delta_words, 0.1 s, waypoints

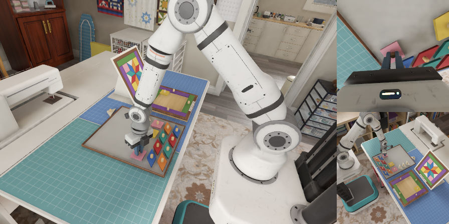R -54 630 539, -1 100 1, 69 0 72, 12. Base. Camera 662, 7 59 80, 99 -12 0

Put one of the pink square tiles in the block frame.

R right 1 up 36 away 7 tipaway 0 close 12 B500500500
